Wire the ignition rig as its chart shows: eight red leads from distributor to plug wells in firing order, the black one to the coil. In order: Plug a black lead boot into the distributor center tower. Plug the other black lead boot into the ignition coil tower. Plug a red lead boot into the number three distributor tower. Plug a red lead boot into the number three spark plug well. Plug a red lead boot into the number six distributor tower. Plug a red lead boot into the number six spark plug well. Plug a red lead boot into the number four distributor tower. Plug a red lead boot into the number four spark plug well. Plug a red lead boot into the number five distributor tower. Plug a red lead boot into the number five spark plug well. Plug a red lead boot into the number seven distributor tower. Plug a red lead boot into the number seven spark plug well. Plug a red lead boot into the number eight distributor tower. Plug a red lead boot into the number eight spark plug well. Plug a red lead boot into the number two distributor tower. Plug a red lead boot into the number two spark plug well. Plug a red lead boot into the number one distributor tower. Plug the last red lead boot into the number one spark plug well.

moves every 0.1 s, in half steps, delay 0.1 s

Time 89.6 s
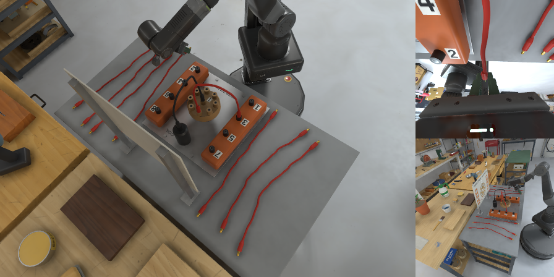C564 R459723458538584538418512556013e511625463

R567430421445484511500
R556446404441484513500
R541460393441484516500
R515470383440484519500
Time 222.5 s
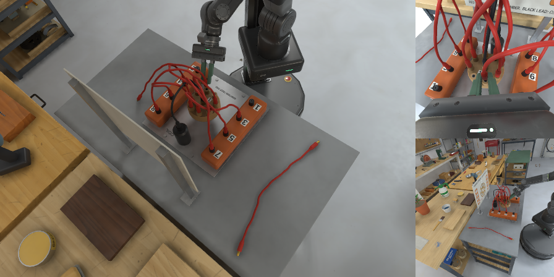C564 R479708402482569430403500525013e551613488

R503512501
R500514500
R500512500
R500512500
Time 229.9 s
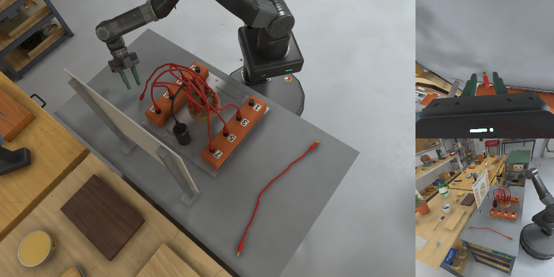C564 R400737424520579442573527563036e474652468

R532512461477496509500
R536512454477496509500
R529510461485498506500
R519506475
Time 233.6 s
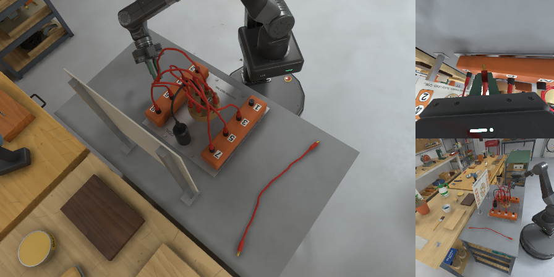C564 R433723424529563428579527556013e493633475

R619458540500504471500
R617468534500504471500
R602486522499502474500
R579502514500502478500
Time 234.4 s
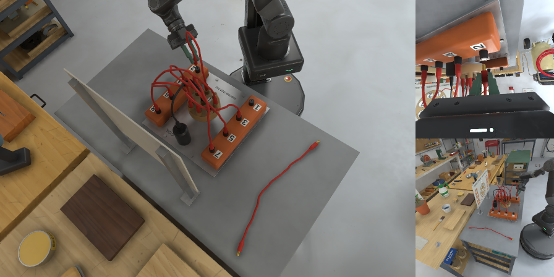C564 R468716434544552426586500551013e512622482

hold
hold
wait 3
R500504500
R500510500
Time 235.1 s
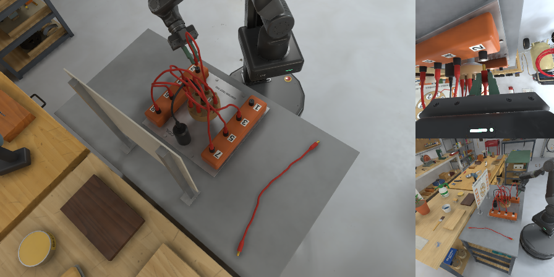C564 R469717434544552426586500551013e512622481

R502512499
R502512499
R502514499
R503514501
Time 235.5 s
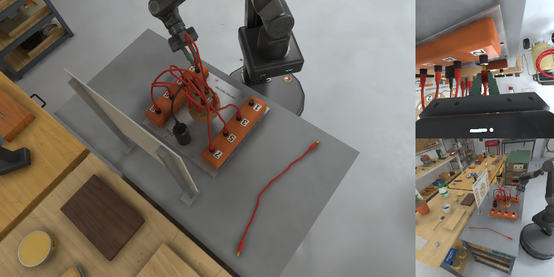C564 R468720434544551426586500551013e509623481

hold
hold
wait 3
R502508499
R502514499
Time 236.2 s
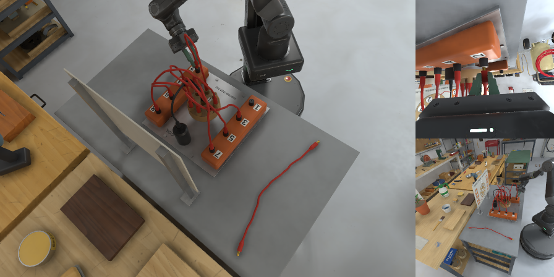C564 R469721434544551426586500551013e508624481

R502518499
R502520499
R502516499
hold
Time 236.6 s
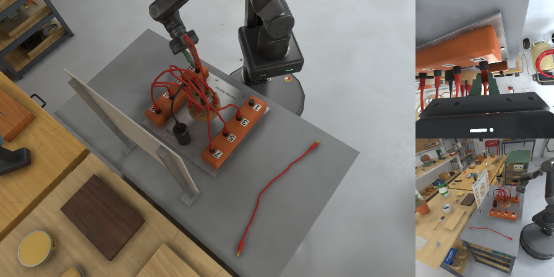C564 R469723434544550426586500552013e506624481

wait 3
R502504499503502501500
R502498499
hold
R502496499
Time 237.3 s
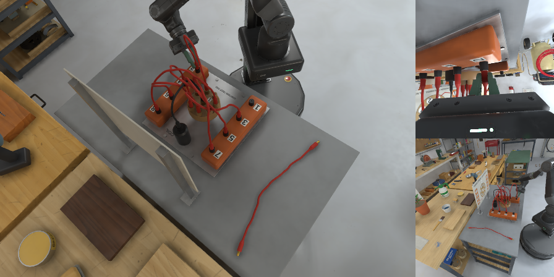C564 R469723434544551426586500551013e507624481

hold
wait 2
R503498501500500500500
hold
hold
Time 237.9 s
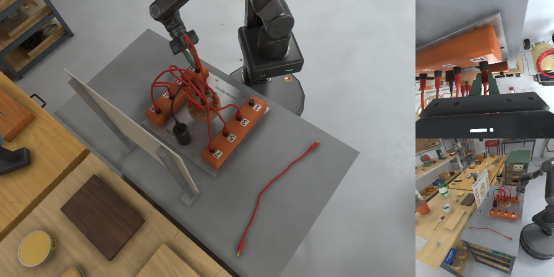C564 R469723434544552426586499551013e508624481

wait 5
R502500499500500500515
hold
hold
hold
R501498502
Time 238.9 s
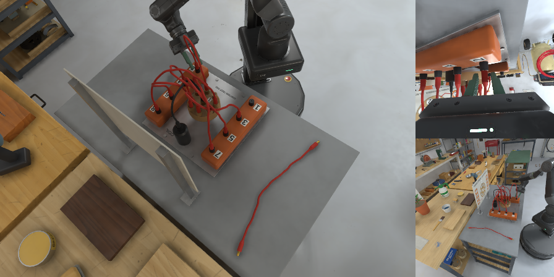C564 R469723434544552426586499551028e507624481

R497494507
R494490516498500501500
R491484530499498503500
R498480540501496504500
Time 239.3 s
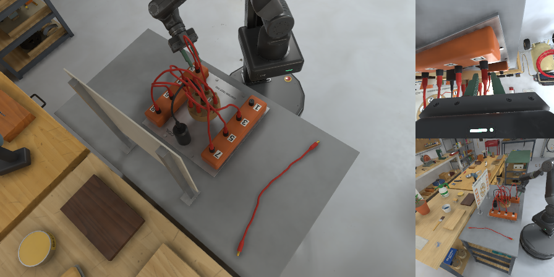C564 R467722437544551426586500551028e507624481

R520478544501492512500
R550476538501486516500
R583476523504480519500
R605480501505476521500
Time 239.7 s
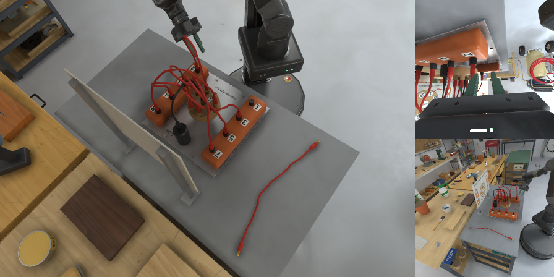C564 R474717445544556430582507557028e515621485

R615486480505472521500
R614490461504470519500
R609492447503468515500
R604494436503466515500
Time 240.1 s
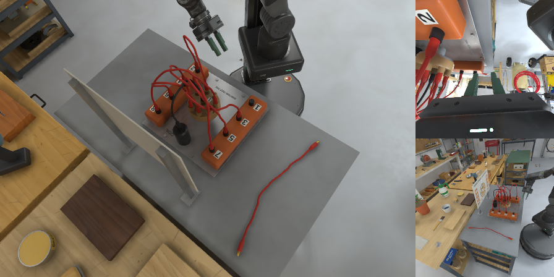C564 R498714440548565441566517573028e537614485

R597496426503464512500
R593496420505462511500
R588496416505460511500
R584498414504460509500
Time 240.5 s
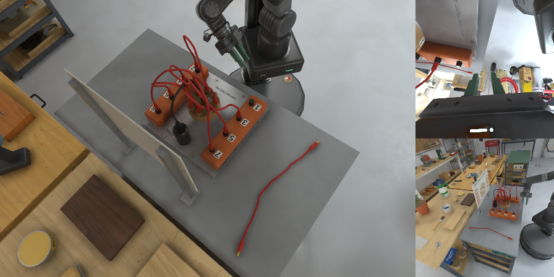C564 R519713425556572458541519589028e549613486

R581500409504460509500
R577500407506460508500
R576502405506460508500
R576504405506460508500
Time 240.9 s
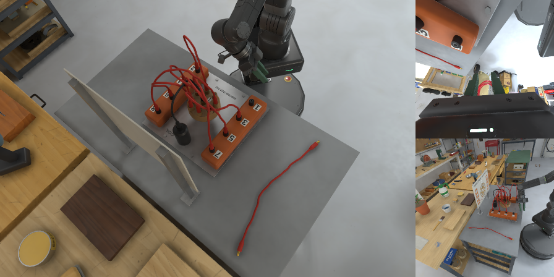C564 R538714403560578482507517598028e547614476

R576506405506460505500
R574508406506460505500
R571512406508460504500
R571512406508460504500
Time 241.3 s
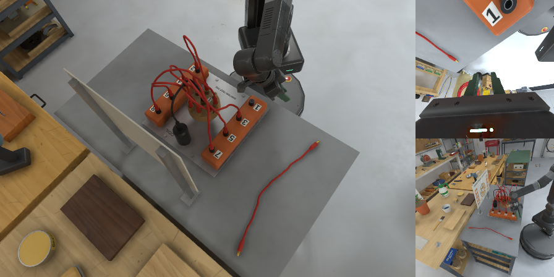C564 R552715386558581502480512597028e547617461

R570516407507460503500
R568520408508458502500
R566526412508456502500
R560536421510458500500
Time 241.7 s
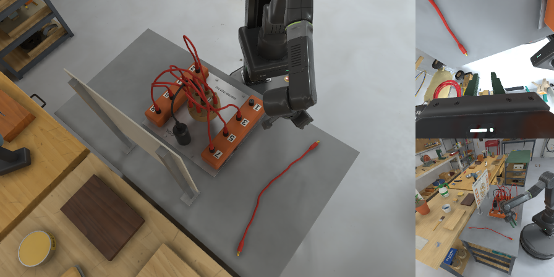C564 R566719365552582525450505587028e551627436

R548546439511466495500
R531554457510476493500
R515548480509486492500
R505536494507496493500
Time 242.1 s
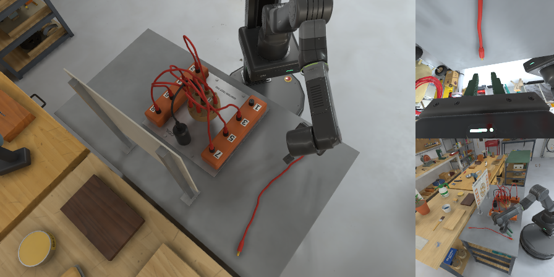C564 R576729353546578543432500573028e558644414

R500518500502500496500
hold
hold
hold
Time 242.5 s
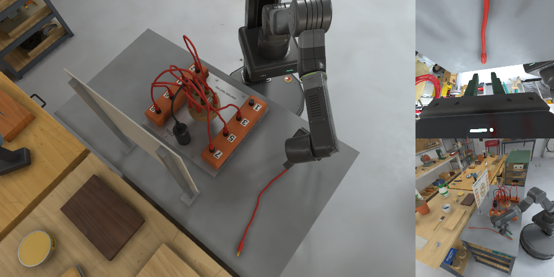C564 R576733352547576545431500572028e558648410

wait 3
R499498503
hold
R499498503
R499498503
hold
hold
R502510503503504498500
R502526503505510494500
R502542503507512493500
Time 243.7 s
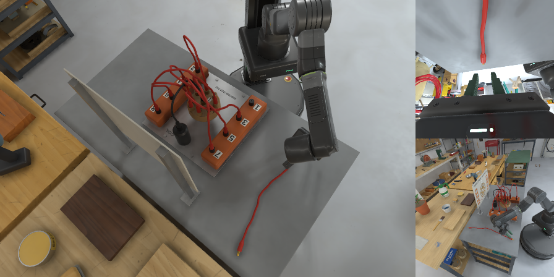C564 R576734353549574545433500574028e557649409

R502550503505508494500
R501544502502504496500
R501528502501502497472
R501512502
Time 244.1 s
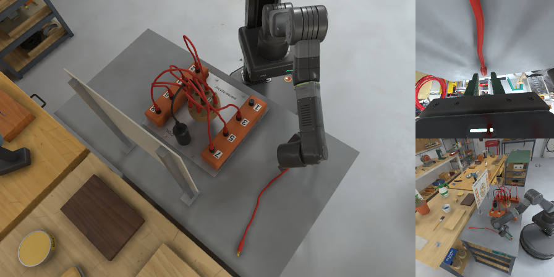C564 R576743353555571545436500577028e556653406

hold
hold
hold
hold
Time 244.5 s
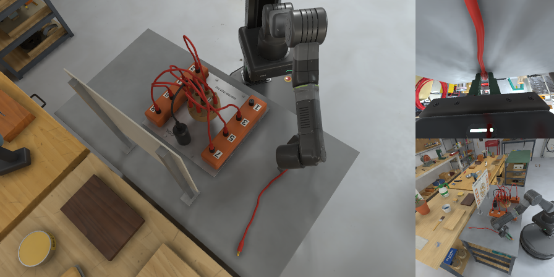C564 R576745353555570545437500578013e556654405

hold
R499494503
R499486503
R498474501
R500464500
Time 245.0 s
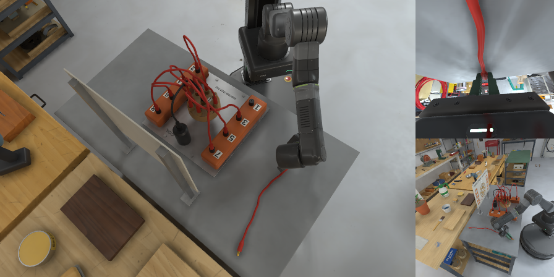C564 R576744353555570545437500578013e556653406

R501470502
R501484502
hold
hold
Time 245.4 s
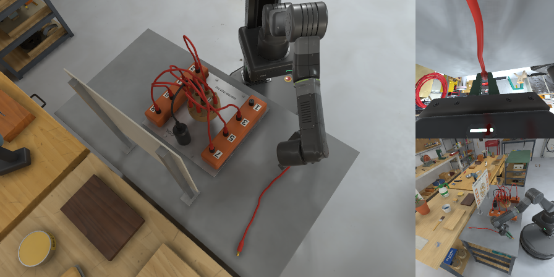C564 R576738353555570545437500578013e556651408

hold
R496488512497502507500
R492472527493502512500
R484450547489502520500
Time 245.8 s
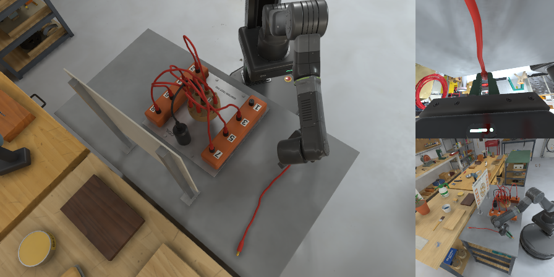C564 R575737354553573543438499578013e556650409

R472436562486502529500
R460428576483504536500
R449430581481504540500
R435436583479504541500
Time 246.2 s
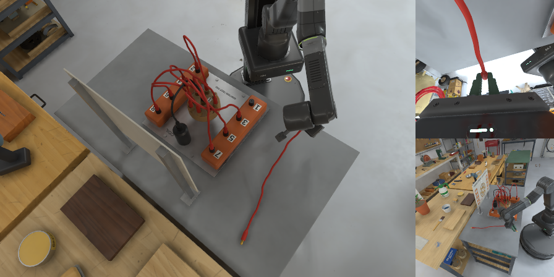C564 R568723368537587533440495580013e557633428

R424442583479506541500
R415450582478506539500
R409456579479504541500
R401462575478504542500
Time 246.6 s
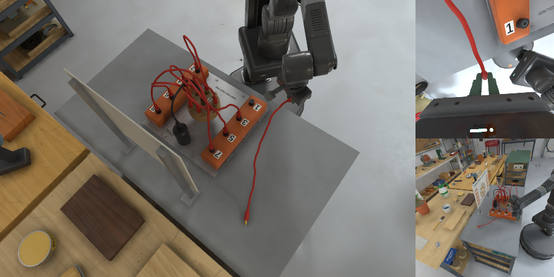C564 R549711388508599515446491584013e555616463

R392466569476506543500
R384470560474506544500
R378474549473506545500
R372482529469504547500
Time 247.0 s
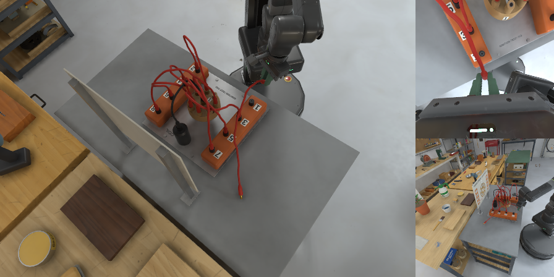C564 R525705400477597496453492588013e554613486

R368488512469504550500
R369496492468504549500
R374504479470502545500
R398516475476502536500
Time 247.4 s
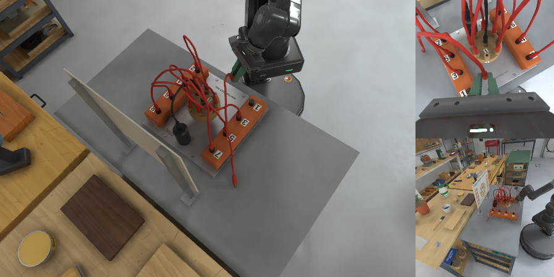C564 R500703401450584478456497590013e554613491

R427524477482500527500
R458524485487500516500
R483518492493500507500
R494510499
